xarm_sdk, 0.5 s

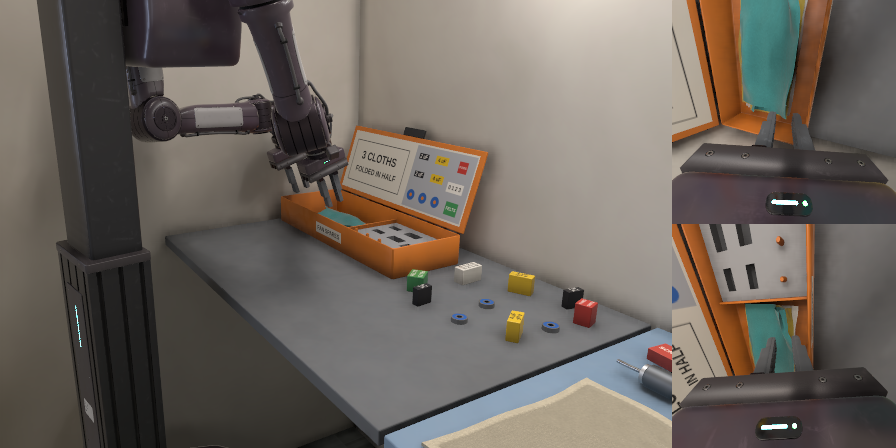R 479 56 911, 31 -6 -95, -94 16 -32, 22. L 506 226 911, 31 -5 -95, -93 16 -32, 22. Base. Camera -460 -1049 1278, 62 73 -29, 76 -65 1
right.set_servo_cartesian([478.8, 56.2, 910.7, -161.6, -0.3, -99.8])
right.set_gripper_position(168)
left.set_servo_cartesian([505.5, 226.0, 911.1, -161.5, 0.1, -99.7])
left.set_gripper_position(171)
base.move(0.0, 0.0, 0.0)

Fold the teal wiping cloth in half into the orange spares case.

right.set_servo_cartesian([483.4, 54.2, 908.3, -161.9, -0.3, -99.8])
left.set_servo_cartesian([510.6, 223.7, 909.0, -161.7, 0.2, -99.7])
base.move(63.2, -28.3, -4.3)
